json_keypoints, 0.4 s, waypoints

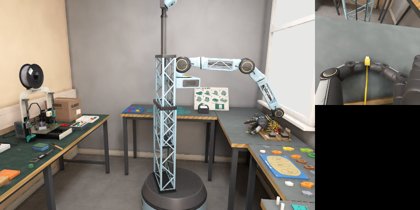R 612 -187 9, -62 36 -70, 39 91 12, 11, tips 0 -18 158, 30 125 157, 0 16 160, -30 125 156. Base. Camera -506 -1774 635, 19 96 -21, 98 -19 0
{"arm": {"points": [686.4, -229.4, 93.5, 606.4, -200.8, 7.4, 618.5, -172.5, 11.2], "thumb": [0.0, -18.2, 157.6], "index": [30.3, 124.7, 157.0], "middle": [0.0, 16.1, 160.1], "ring": [-30.3, 125.5, 155.8]}, "base": [0.0, 0.0, 0.000]}

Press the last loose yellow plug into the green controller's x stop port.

{"arm": {"points": [686.0, -228.8, 96.7, 607.7, -194.9, 11.8, 615.6, -176.6, 14.2], "thumb": [0.0, -14.9, 156.7], "index": [30.3, 123.7, 158.0], "middle": [0.0, 8.5, 157.5], "ring": [-30.3, 122.1, 159.1]}, "base": [0.1, 0.0, 0.000]}
